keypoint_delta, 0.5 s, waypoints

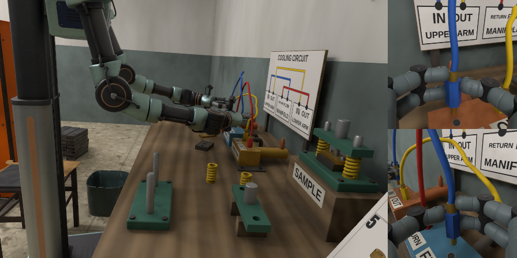R 207 221 1039, 57 7 82, 82 -1 -57, 9, tips 0 -14 129, 12 10 130, -12 13 131. L 196 222 1284, 96 7 -29, -29 6 -96, 11, tips 0 16 129, 12 -11 130, -12 -13 130. Base. Camera 339, 2 26 96, 100 -7 0

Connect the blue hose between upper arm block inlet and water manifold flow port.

R493518497508498495494498505t500513492i500489494m500488494 L499518496503501511497501490t500487492i500511494m500512494 B500500500
